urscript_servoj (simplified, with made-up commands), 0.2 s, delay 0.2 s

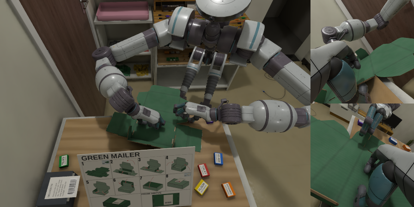R joints 105 49 -62 105 108 -81 -50, 667 -134 11, -3 0 -100, -22 98 0, 22, tips 24 29 131, 25 87 132, 9 54 87. L joints 114 60 -85 130 103 -24 -25, 569 -6 39, 9 -50 -86, -16 85 -51, 28, tips 24 -25 133, 25 -91 135, 8 -54 93. Torso joints 240. Base. Camera 1091 73 818, -56 -24 -79, -40 91 1
right: servoj([1.8372, 0.8619, -1.0753, 1.8409, 1.8866, -1.4172, -0.8641])
right: rq_move(209)
right: set_thumb([0.024, 0.029, 0.131])
right: set_index([0.025, 0.087, 0.132])
right: set_middle([0.009, 0.054, 0.087])
left: servoj([1.9885, 1.0495, -1.4818, 2.2743, 1.8057, -0.4110, -0.4401])
left: rq_move(196)
left: set_thumb([0.024, -0.025, 0.133])
left: set_index([0.025, -0.091, 0.135])
left: set_middle([0.008, -0.054, 0.093])
set_torso([0.240])
set_base([0.000, 0.000, 0.0000])

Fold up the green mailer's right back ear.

right: servoj([1.8216, 0.8617, -1.0808, 1.8372, 1.8790, -1.4085, -0.8770])
right: rq_move(202)
right: set_thumb([0.024, 0.027, 0.133])
right: set_index([0.025, 0.089, 0.135])
right: set_middle([0.009, 0.055, 0.085])
left: servoj([1.9764, 0.9693, -1.4025, 2.2088, 1.9665, -0.5128, -0.5838])
left: rq_move(194)
left: set_thumb([0.024, -0.024, 0.133])
